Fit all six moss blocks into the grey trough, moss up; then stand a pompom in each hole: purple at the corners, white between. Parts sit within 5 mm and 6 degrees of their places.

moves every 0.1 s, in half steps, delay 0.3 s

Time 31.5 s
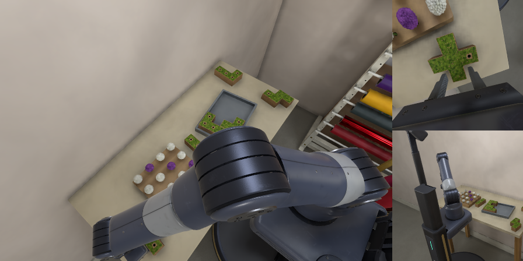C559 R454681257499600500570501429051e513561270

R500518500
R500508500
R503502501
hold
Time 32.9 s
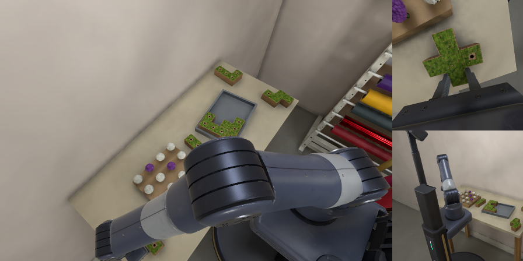C559 R453687257499600500570501429038e510566269

R508424510500504500500
R520430531500520500500
R534444558500536500500
R552466587500554500500
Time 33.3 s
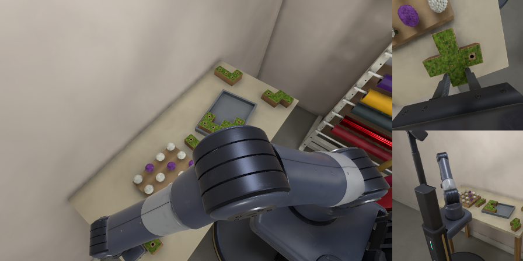C559 R453677257498600500570501429038e513561270

R566484608499568498500
R571494614499572498500
R570498617502572499500
R570498617502574499500
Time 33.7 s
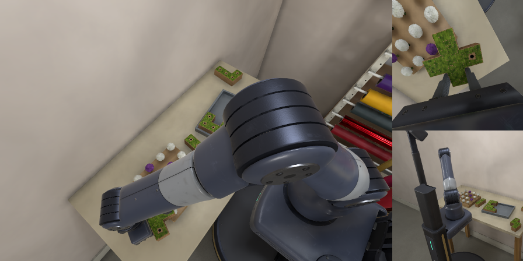C559 R462667272498600500544500410038e521550278

R571498616502574499500
R571498616502574499500
R569498615499572498500
R569498615499572498500
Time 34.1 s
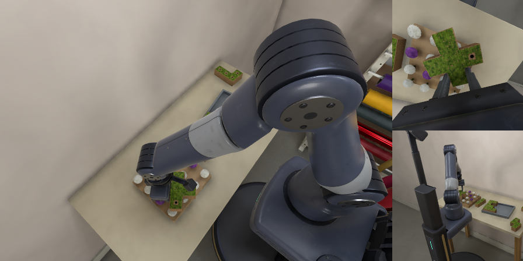C559 R477667297498600500489500401038e529543290

R570500617502574499500
R570500617502572499500
R570498619502572499500
R568498618502572499500
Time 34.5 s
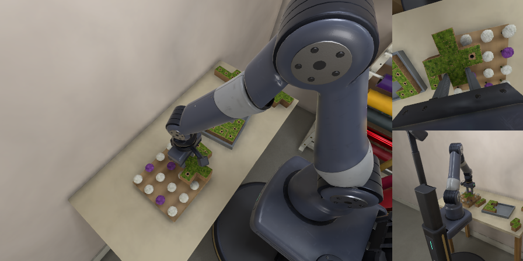C559 R492667323499600500438499422038e537539303

R567498616502574499500
R568500618500574500500
R568500618500572500500
R568500618499572498500
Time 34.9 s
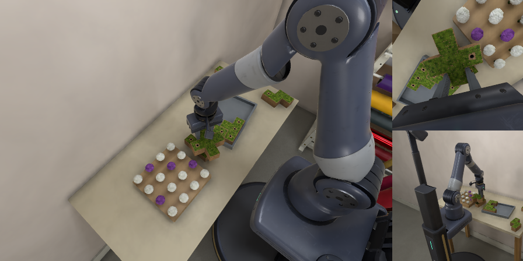C559 R507667348499600501406499466038e544538316

R566502614501572497500
R558510598502562499500
R547516579502548499500
R528522551502530499500
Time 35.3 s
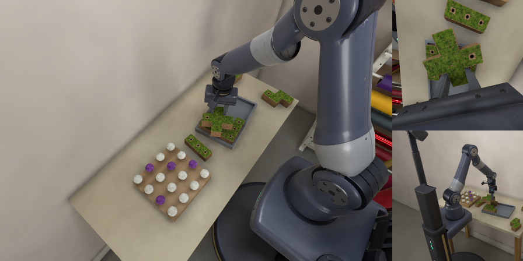C559 R522667373499600500402500521038e552541329

R514526527500516500500
R504520509
R501510502
hold
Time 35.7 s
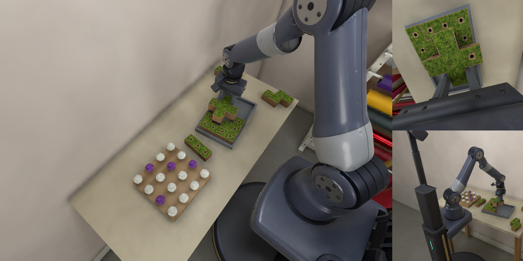C559 R531671388500600501414500551038e556546340

R501502497
hold
hold
R500498500
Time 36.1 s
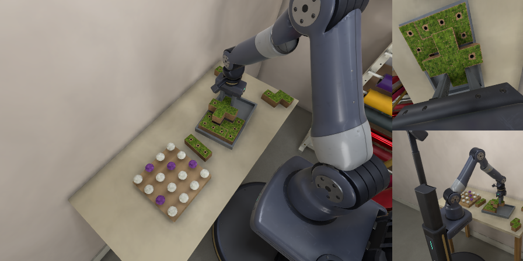C559 R531674389500600501414500552038e555548342

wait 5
R501498497
hold
hold
hold
R501502497
R503506497
R503508497
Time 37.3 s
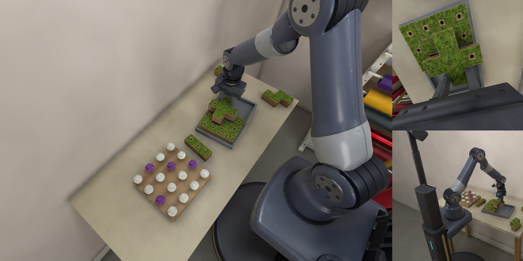C559 R531674388500600501414500552038e555548342

R502508499501500502500
R502510499
R502510499
R502510499
